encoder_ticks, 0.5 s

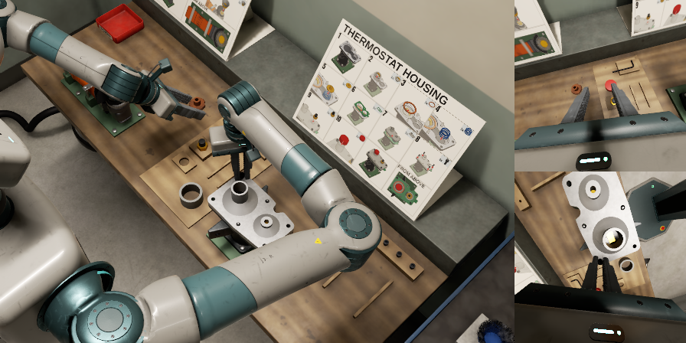R joints 80 20 -84 107 -98 95 -150, 539 -23 1032, 0 0 -100, -83 56 0, 12. L joints 69 55 -90 129 -148 70 75, 606 231 989, 62 -10 -78, -16 -99 1, 54. Torso joints 818. Base. Camera 32 -588 2234, 38 38 -84, 71 -70 0
2957,2280,1097,3267,929,3131,342,12,2838,2673,1021,3515,366,2848,2901,54,818,0,0,2048

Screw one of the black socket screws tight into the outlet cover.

2924,2274,1139,3263,909,3172,1157,0,2838,2672,1021,3515,366,2849,2901,54,818,0,0,2048
